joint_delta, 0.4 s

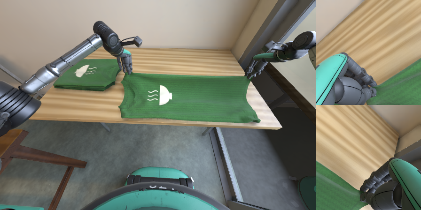R joints 51 51 -20 78 54 -77 2, 606 -438 906, -8 0 -100, 100 1 -8, 0, tips 15 39 125, 22 53 126, 4 53 126, -13 47 122, -28 49 109. L joints 74 41 -60 90 51 -80 42, 615 184 905, -12 0 -99, -99 -1 12, 0, tips 15 -39 125, 21 -52 126, 4 -49 126, -12 -47 121, -28 -49 109. Torso joints 221. Base. Head 3 46. Camera 144 4 1260, 58 4 -81, 5 -100 -1

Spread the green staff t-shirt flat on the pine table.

R536458474423476525471500t507546473i497475487m501486492r500500500l500500500 L501462490424489529471500t507457474i497527486m501514492r500500500 B500500500
